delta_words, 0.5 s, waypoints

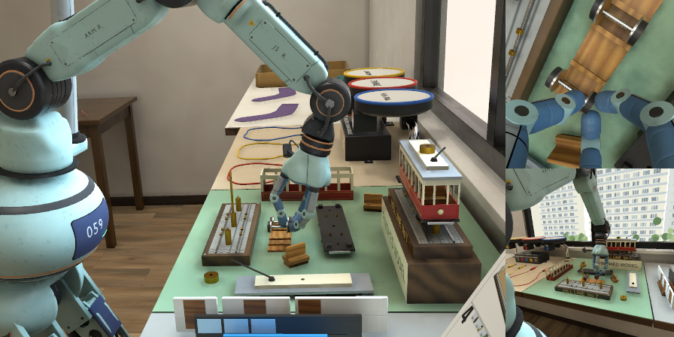R 50 429 1015, -32 95 3, 94 32 -9, 9, tips 0 -13 147, 11 7 146, -10 7 147. Base. Camera 478, -2 30 95, 100 6 0

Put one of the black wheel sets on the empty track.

R left 38 up 38 away 5 ccw 1 close 9t500510495i491493494m509492493 B499500500
